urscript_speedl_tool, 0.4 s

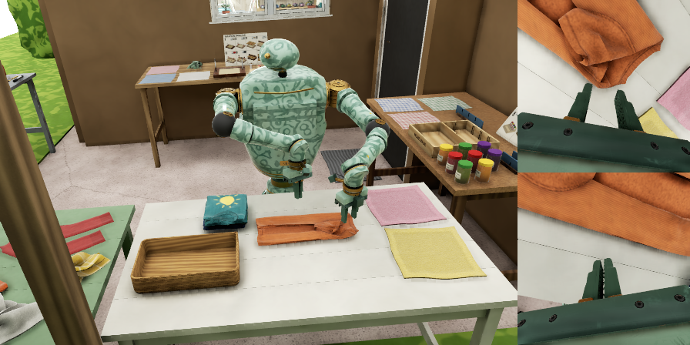R 116 856 1358, 2 99 -11, -86 -4 -52, 4. L 284 847 1181, -1 99 10, 86 -4 51, 36. Base. Camera 1736, -2 48 88, 100 5 0

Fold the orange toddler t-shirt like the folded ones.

speedl(in_tool([0.011, -0.128, -0.004, 0.00, 0.05, 0.63]), a=5) # right
rq_move(239) # right
speedl(in_tool([-0.008, 0.020, 0.007, 0.00, 0.01, 0.58]), a=5) # left
rq_move(172) # left
set_base([0.000, 0.000, 0.000])
